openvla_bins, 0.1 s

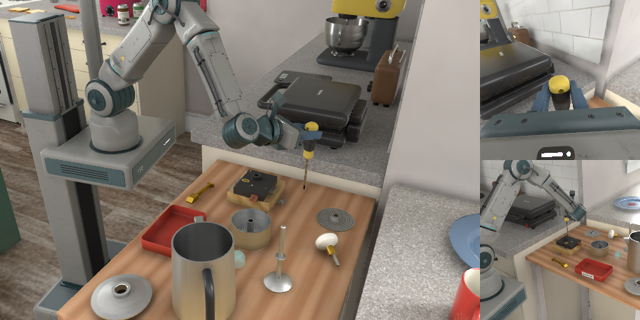R 187 -75 1105, 83 -4 55, 51 44 -74, 33. Base. Camera 1493, 3 -87 -49

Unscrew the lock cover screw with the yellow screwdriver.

128 129 129 117 118 143 72 128 128 128
